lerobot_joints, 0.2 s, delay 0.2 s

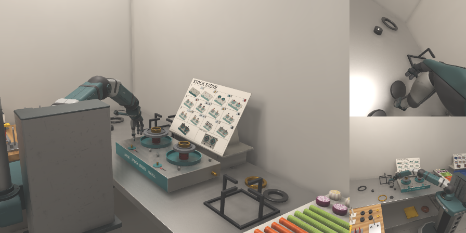R joints 50 71 49 24 0, 573 -578 46, 0 0 -100, 65 -76 0, 66, tips 15 6 124, 24 87 125, 7 87 126. Torso joints 684. Base. Camera -1035 274 695, 79 -54 -29, -56 -83 1
{"j1.pos": 49.6, "j2.pos": 70.6, "j3.pos": 48.6, "j4.pos": 24.0, "j5.pos": 0.2, "grip.pos": 69, "thumb_x.pos": 15.3, "thumb_y.pos": 5.8, "thumb_z.pos": 124.4, "index_x.pos": 23.8, "index_y.pos": 87.2, "index_z.pos": 125.1, "middle_x.pos": 6.7, "middle_y.pos": 87.4, "middle_z.pos": 125.5, "t1.pos": 684.3, "forward.pos": 0.0, "left.pos": 0.0, "turn_left.pos": 0.0}

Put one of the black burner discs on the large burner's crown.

{"j1.pos": 49.6, "j2.pos": 71.4, "j3.pos": 48.6, "j4.pos": 23.0, "j5.pos": 0.2, "grip.pos": 70, "thumb_x.pos": 15.3, "thumb_y.pos": 5.5, "thumb_z.pos": 124.4, "index_x.pos": 23.8, "index_y.pos": 87.4, "index_z.pos": 125.1, "middle_x.pos": 6.7, "middle_y.pos": 87.6, "middle_z.pos": 125.5, "t1.pos": 684.3, "forward.pos": -0.2, "left.pos": 0.0, "turn_left.pos": 0.0}
